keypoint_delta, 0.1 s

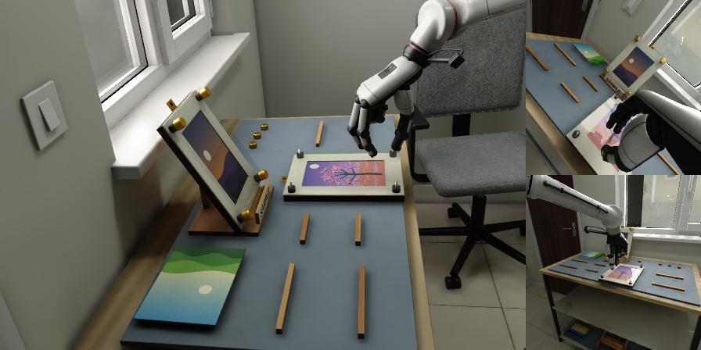R 221 515 1072, 1 100 0, -100 1 -8, 35, tips 21 38 177, 34 95 178, 9 95 178, -14 57 94, -31 56 84. Base. Camera 632, -5 47 88, 99 10 0

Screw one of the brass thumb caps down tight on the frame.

R500499499496501500505501501t500501500i500499500r500500499l500500500 B503495500
